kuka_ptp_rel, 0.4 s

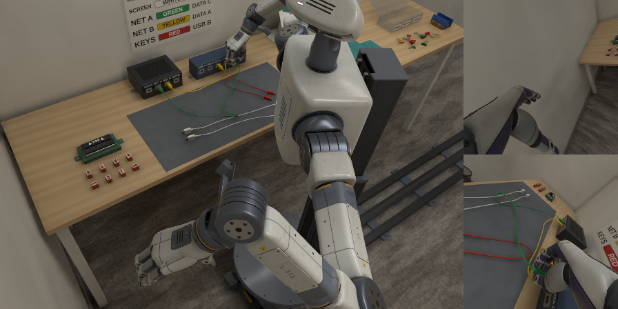R joints 65 114 -114 83 -16 48 68, 206 -641 66, 2 1 -100, 84 55 2, 8, tips 15 36 124, 24 60 126, 6 59 125, -11 43 56, -22 42 51. L joints -4 81 50 112 87 -101 16, 397 484 428, 0 0 -100, -100 0 0, 96, tips 15 12 123, 21 -106 124, 4 -106 125, -13 -107 122, -28 -104 102. Torso joints 712. Base. Camera 344 806 1097, -7 -66 -75, -100 5 4

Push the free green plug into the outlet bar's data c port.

R: PTP_REL {A1 3.80, A2 -3.12, A3 -6.75, A4 -8.43, A5 4.71, A6 5.32, A7 -6.20}
R: GRIP(0.0)
R: SET_thumb({thumb_x 0.0, thumb_y 1.1, thumb_z -0.9})
R: SET_middle({middle_x -0.1, middle_y -1.4, middle_z 0.1})
L: PTP_REL {A1 -0.06, A2 -0.06, A3 -0.09, A4 -0.21, A5 -0.08, A6 0.12, A7 -0.22}
